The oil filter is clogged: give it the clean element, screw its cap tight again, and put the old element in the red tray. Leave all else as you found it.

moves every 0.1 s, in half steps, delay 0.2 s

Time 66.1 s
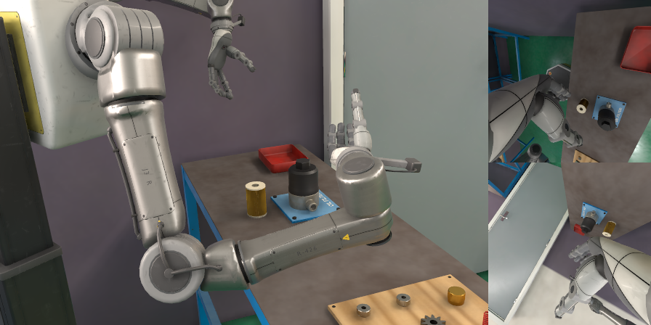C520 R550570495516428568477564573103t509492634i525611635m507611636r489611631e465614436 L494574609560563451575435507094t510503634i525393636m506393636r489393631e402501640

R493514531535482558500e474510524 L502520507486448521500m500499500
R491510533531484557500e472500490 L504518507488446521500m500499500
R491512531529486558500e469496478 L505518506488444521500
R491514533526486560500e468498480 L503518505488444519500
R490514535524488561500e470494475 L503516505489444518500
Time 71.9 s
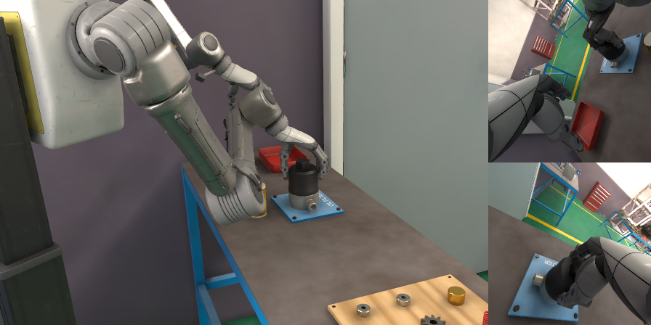C520 R532632575500600500600500504074t512508634i526597636m507600635r488595631e489609492 L498599631510593537403500526095t510504634i525394636m506393635r489393631e410489633

R496498499501468498500t503545490
R496498499501448498500t503545490
R497498497500420500500t503544490m500485498e558484423
R495498496500398500500t503544490
R495498494502386501500t503545490i498475498
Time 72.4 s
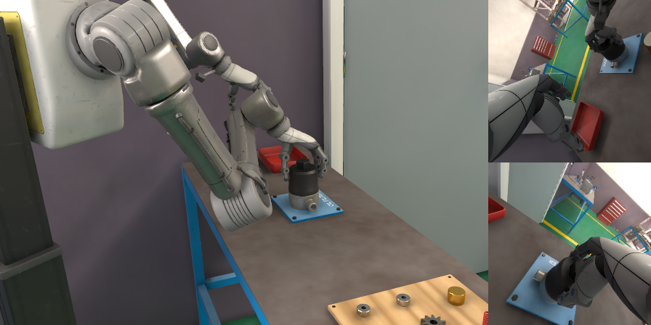C520 R532632575500600499591500540074t512508634i525596636m506600636r488595631e496608481 L498599631510593537403500526095t510504634i525394636m506393635r489393631e410489633

R495496494502384501500t503545491r501494500e599432416
R495496494501386502500t503545491
R495496494501386502500t503545491
R495496494501386502500t503546490i498476498
R497496495499386502500t503546490e587394523
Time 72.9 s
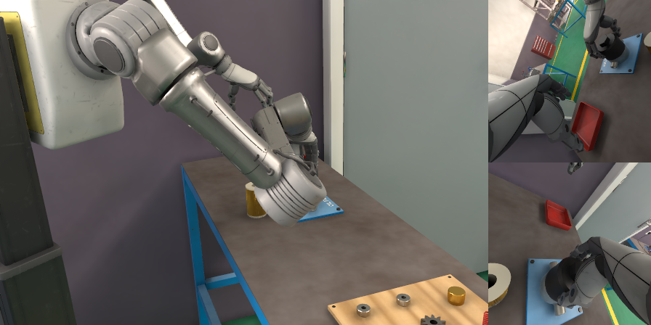C520 R531632573501600499501501600074t511507634i525596636m506599635r488594631e521589461 L498599630510592537403500526095t510504634i525394636m506393635r489393631e410489633

R499496496499388502500t503546490
R499496496499388502500t503546490
R499494498499388502500t502546490
R499494498499386504500t502546490
R498494499498386501500t502546490m501486499
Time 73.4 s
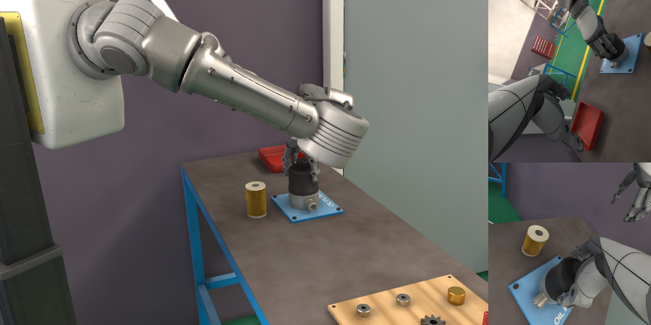C520 R532632572501600501415501553074t511507634i525596636m506599635r488594632e537568474 L498599631510592537403500526095t510504634i525394636m506393635r489393631e410489633

R498494499498386499500t502546490
R498494501498386501500t502546490
R498494501498390501500t502546490
R496492501498408499500t502546490e476476589
R494492500498432499500t502546490m500487499e485468566
